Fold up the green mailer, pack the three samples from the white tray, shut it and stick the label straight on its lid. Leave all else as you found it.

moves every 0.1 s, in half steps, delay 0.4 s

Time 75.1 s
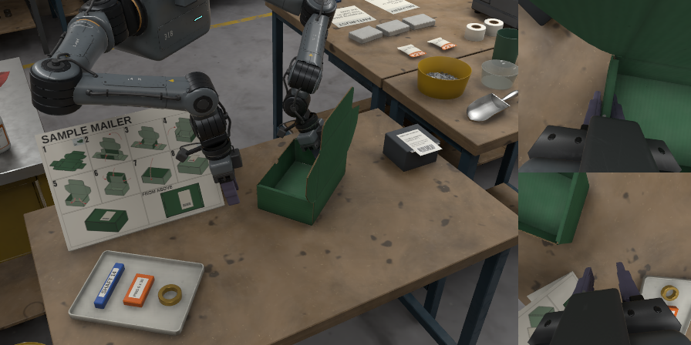C538 R474720506518598499516496401043e392633494 L544747574543589484454506412016e540660650

R415506452497458511500
R412512449497458509500
R414518448498458507500
R414522448499460502500
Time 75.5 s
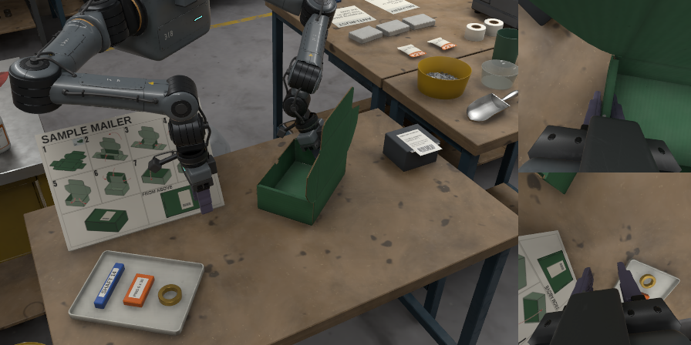C538 R455719497505600501546498411046e381633496 L544747574543589484454506412016e540660650

R416524448498462501500
R415526446499462502500
R418526447500462500500
R416526448500460500500
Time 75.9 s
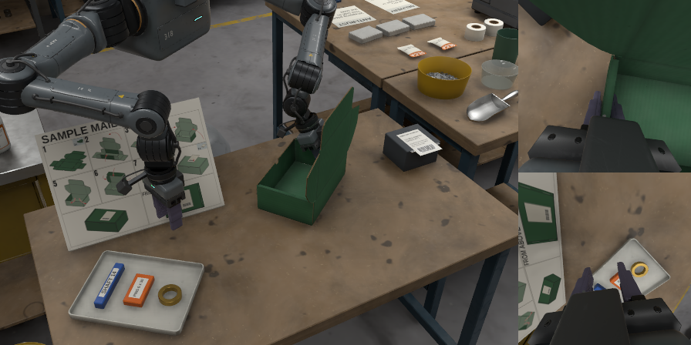C538 R436723486501600500571500430046e367636500 L544747574542589484454506412016e540660650

R416526448498460501500
R423524450498464501500e469510522
R431520458500468500500e475512516 Le496502493
R460510477500482500500
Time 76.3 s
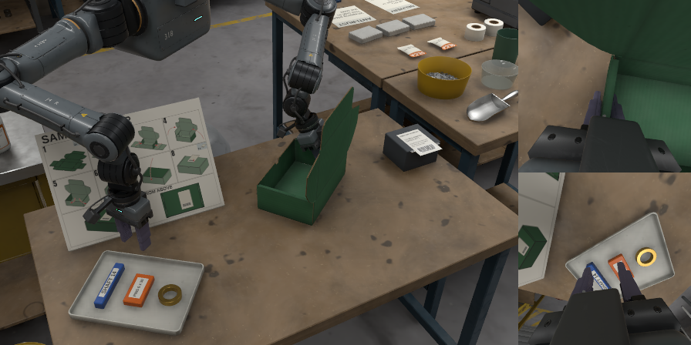C538 R417729474500600501589500454046e355638506 L544747574542589484454506412016e540660650

R487504491498494501500
hold
hold
R505530494500496500500 L503518503501500498519
